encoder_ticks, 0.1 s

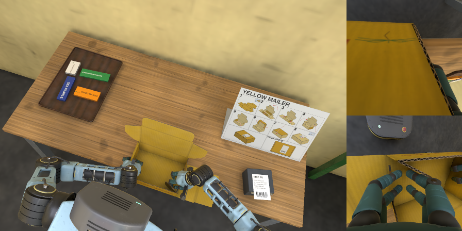R joints 41 57 -70 116 72 -63 -39, 373 -129 840, -1 39 -92, -2 92 39, 6, tips 19 -11 131, 19 11 131, -19 12 131, -19 -12 131. L joints 30 30 -77 117 4 -95 -11, 396 89 825, 51 15 -84, -9 99 12, 2, tips 18 13 129, 19 -6 127, -19 -7 130, -19 12 130. Torso joints 742. Base. Camera 20 -93 2085, 48 6 -88, 30 -95 10
2511,2691,1253,3363,2862,1334,1606,6,19,-11,131,19,11,131,-19,12,131,-19,-12,131,2395,2395,1171,3374,2091,966,1925,2,18,13,129,19,-6,127,-19,-7,130,-19,12,130,742,0,0,2048

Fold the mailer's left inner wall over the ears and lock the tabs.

2541,2592,1210,3382,2745,1224,1748,7,19,-11,131,19,11,131,-19,12,131,-19,-11,131,2395,2394,1170,3373,2089,965,1925,0,18,-2,123,19,18,111,-19,20,113,-19,-19,111,742,0,0,2048
